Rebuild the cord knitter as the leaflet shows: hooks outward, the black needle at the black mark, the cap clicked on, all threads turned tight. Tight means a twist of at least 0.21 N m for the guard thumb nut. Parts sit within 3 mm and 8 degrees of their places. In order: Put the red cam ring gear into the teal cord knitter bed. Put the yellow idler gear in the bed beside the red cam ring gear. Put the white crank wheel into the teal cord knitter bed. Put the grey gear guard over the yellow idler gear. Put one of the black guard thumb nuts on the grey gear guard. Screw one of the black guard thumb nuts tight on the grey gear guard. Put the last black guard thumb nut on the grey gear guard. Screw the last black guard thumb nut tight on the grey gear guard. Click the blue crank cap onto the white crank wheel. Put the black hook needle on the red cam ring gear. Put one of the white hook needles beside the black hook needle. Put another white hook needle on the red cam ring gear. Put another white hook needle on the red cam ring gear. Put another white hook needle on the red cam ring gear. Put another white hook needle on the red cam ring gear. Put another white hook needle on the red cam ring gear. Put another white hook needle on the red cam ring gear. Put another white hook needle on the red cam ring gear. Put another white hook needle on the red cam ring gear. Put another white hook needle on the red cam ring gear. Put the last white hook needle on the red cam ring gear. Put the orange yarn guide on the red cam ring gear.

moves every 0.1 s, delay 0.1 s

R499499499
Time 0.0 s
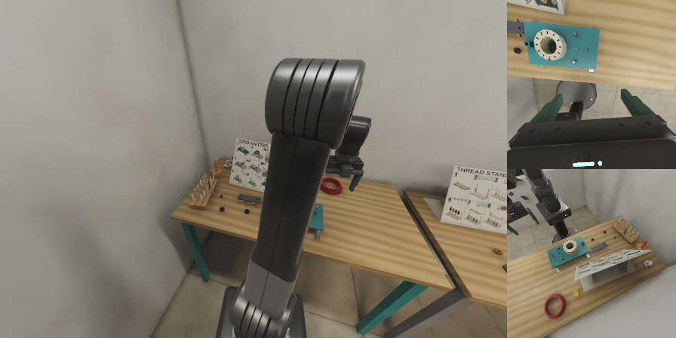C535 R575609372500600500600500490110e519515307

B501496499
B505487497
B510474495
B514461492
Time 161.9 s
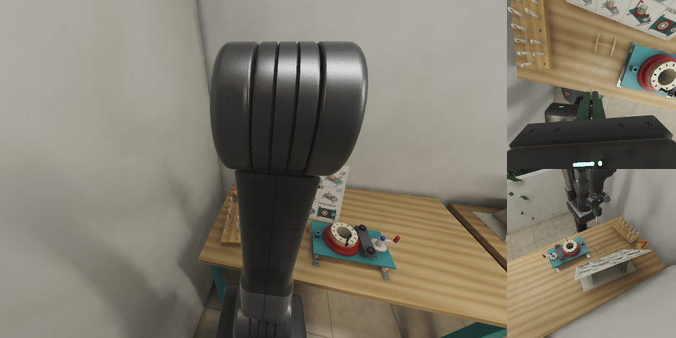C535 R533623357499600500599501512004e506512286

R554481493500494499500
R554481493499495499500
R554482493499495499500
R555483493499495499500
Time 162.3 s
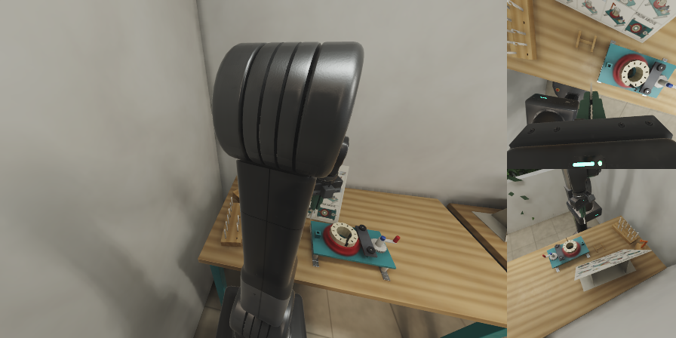C535 R553615354499600501598501519004e507512288

R556486492500495499500
R556492493500495499500
R554504493500495499500
R551517493499496500500
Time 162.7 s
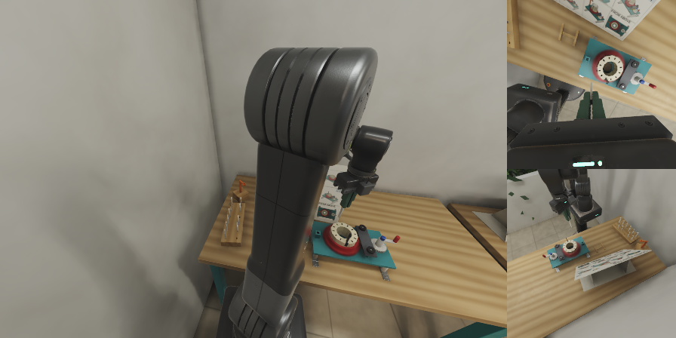C535 R579609351500600501596500527004e513513295

R542533494499497500500
R532545496500497499500
R520551498
R511551499500499499500
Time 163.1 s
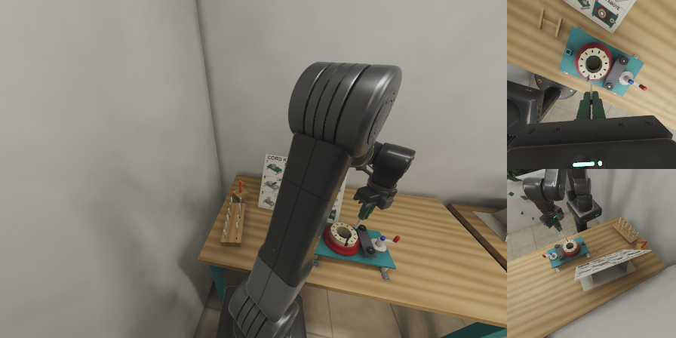C535 R595624348499600500595501531004e527516305

R504541499500499499500
R501528500
R499514500
hold
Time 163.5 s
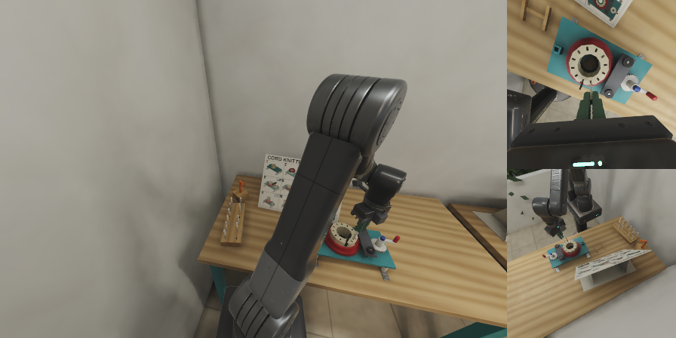C535 R597638348500600500595500532004e535520313

hold
R498500499
hold
R498500499
R497501499
R497504499
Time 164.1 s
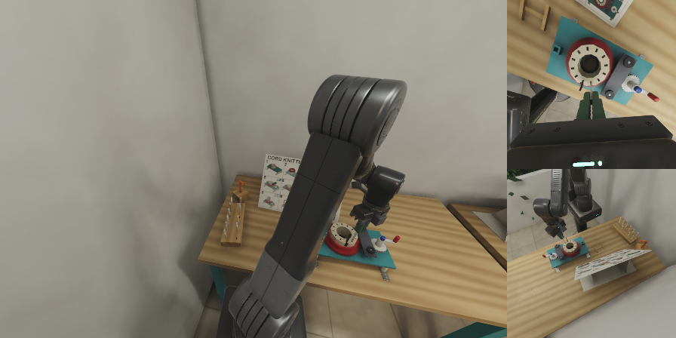C535 R597640348500600500595500532004e536521313

R498506499
R499509499
R499512500
R499514500
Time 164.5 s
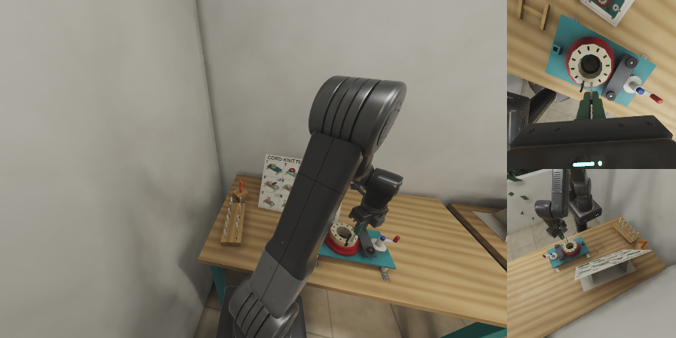C535 R597642348500600500595500532004e537521314

R499514499
R499513499
R499512499
R499509500
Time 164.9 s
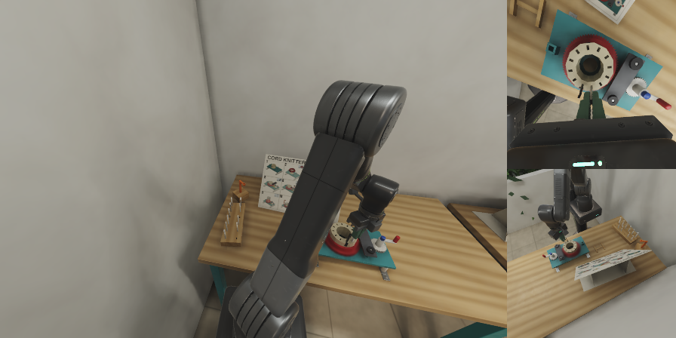C535 R597649348500600500595500532004e540523317

R499505500
hold
hold
hold
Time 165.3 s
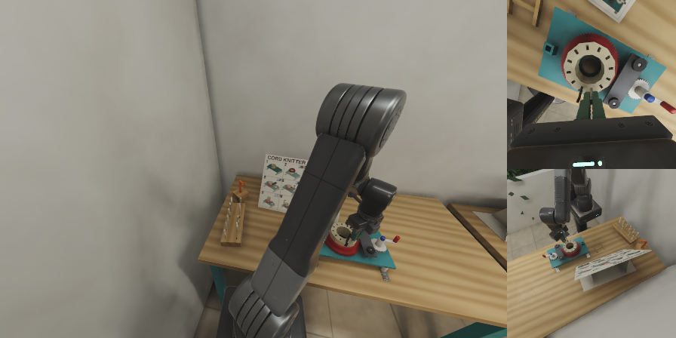C535 R597651348500600500595500532004e542524319

R499500499500500500510
R499500499500500500506
hold
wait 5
R499497500
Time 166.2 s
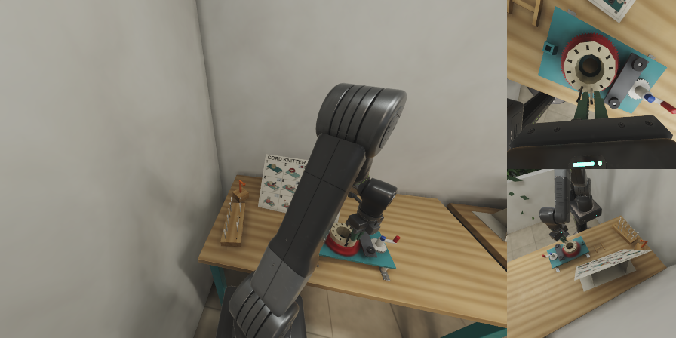C535 R597651348500600500595500532010e542524318

R499487500
R498475500500500500507
R493464500
R486461502500501500500
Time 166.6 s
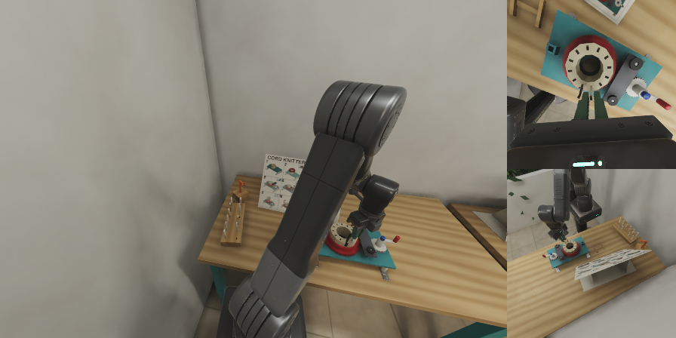C535 R597646348500600500595500532010e539522316

R472467506500502500500
R458477510500503500500
R449489511500504500500
R446499511500504500500
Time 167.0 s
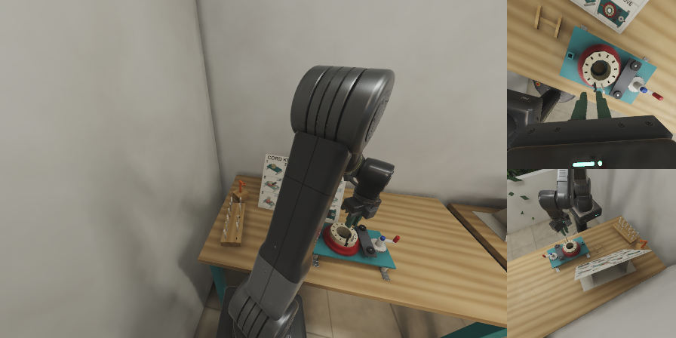C535 R586633351500600500596500530017e526517308

R445506512500505501500
R446509512500505501500
R446511512500505501500
R446512512501506500500
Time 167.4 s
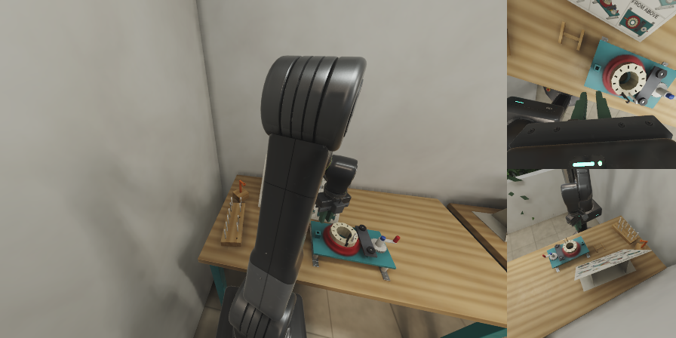C535 R563634356500600500597500523017e516514304

R446513512501506500500
R447513511500506501500
R447513511500506501500
R447512512500506501500
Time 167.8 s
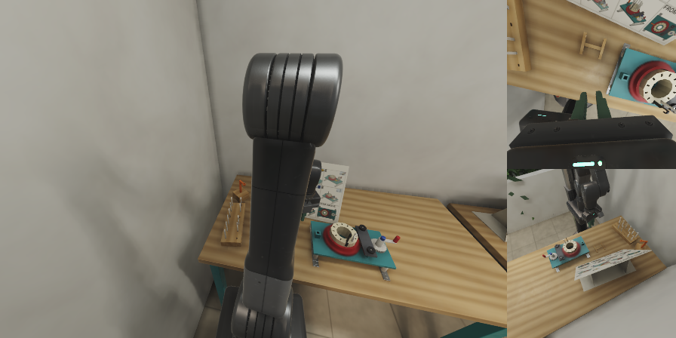C535 R541639361501600500599499514017e510514304

R446512512500505501500
R447513513501505501500
R447513512501505501500
R447513512500505501500
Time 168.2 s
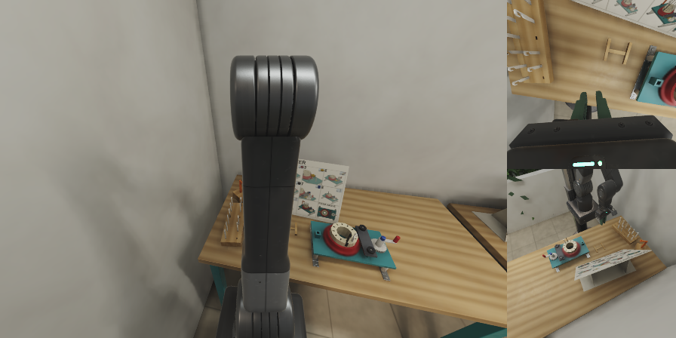C535 R519644366501600500600499506017e504515309

R447514512500505501500
R448516512500505501500
R450517511501504501500
R455518510501503501500
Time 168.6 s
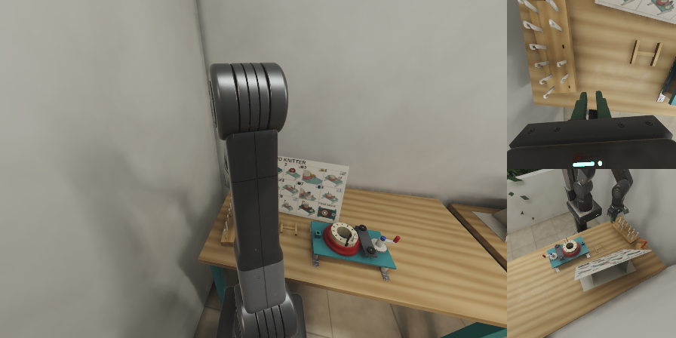C535 R496650371501600500600499499017e496517316

R467517507
R480515505500501501500
R492509503
R498504500
